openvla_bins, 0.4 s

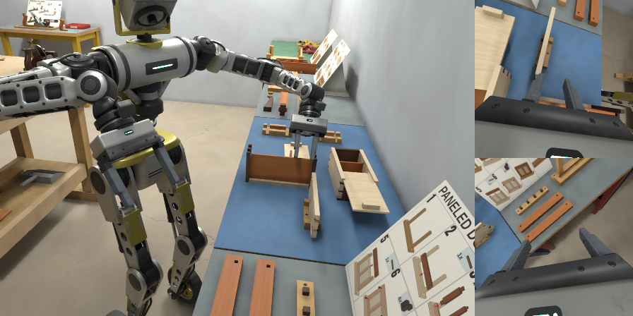R -159 56 650, 47 88 1, -62 34 -71, 96. L 204 -8 1076, -17 95 -26, -98 -15 8, 38. Base. Camera 611, 4 -89 -46

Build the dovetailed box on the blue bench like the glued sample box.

128 128 128 128 128 128 222 138 182 62 162 137 119 89 128 128 128
